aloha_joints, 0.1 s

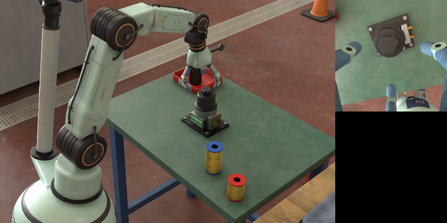R joints -17 5 95 -6 58 144, 469 133 205, 19 3 -98, -55 -82 -13, 100, tips 0 -58 146, 50 29 146, -50 29 147. Torso joints 166. Base. Camera -329 -1141 1131, 37 73 -58, 89 -46 0
[-0.304, 0.095, 1.661, -0.102, 1.010, 2.508, 0.70, 0.000, -0.058, 0.146, 0.050, 0.029, 0.146, -0.050, 0.029, 0.147, 0.166, 0.000, 0.000, 0.000]

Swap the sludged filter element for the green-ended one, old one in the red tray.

[-0.308, -0.025, 1.827, -0.120, 0.839, 2.448, 0.71, 0.000, -0.058, 0.147, 0.051, 0.028, 0.147, -0.050, 0.029, 0.147, 0.166, 0.000, 0.000, 0.000]
